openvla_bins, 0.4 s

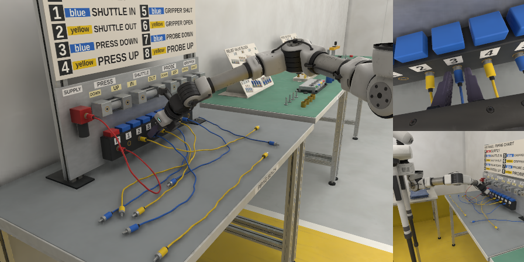R -153 6 1212, -58 55 60, 53 -29 79, 22. Base. Camera 488, -3 -94 -33

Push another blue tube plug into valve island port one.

146 106 112 128 115 123 64 128 128 128
